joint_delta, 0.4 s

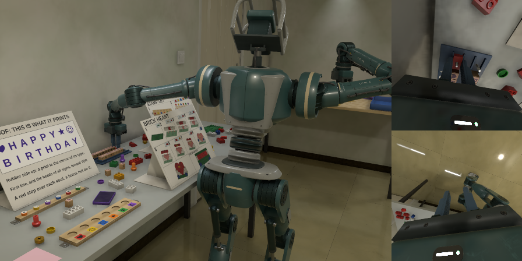R joints 121 71 -91 120 -66 109 114, 339 -300 345, 1 1 -100, -88 -48 -1, 31. L joints 104 126 -119 71 -93 72 -54, 49 726 28, -1 0 -100, -4 -100 0, 19. Torso joints 369. Base. Camera -1436 -425 633, 87 41 -27, 43 -90 2

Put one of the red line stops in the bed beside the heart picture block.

L500500500500500500500511
